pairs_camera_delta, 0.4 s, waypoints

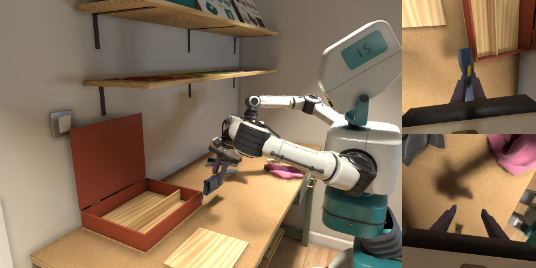R 224 97 1432, -11 99 3, 87 11 -49, 77. L 63 186 1183, -25 87 42, -82 -42 38, 16. Base. Camera 596, -1 -97 -25

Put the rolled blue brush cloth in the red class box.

R: position x=+0 y=+0 z=+0 rotation rx=+0.1 ry=+0.0 rz=+0.0 | L: position x=-81 y=+34 z=-125 rotation rx=+1.7 ry=-1.0 rz=+3.5 grip=-3 | base forward=+0 left=+0 turn_left=+0.0
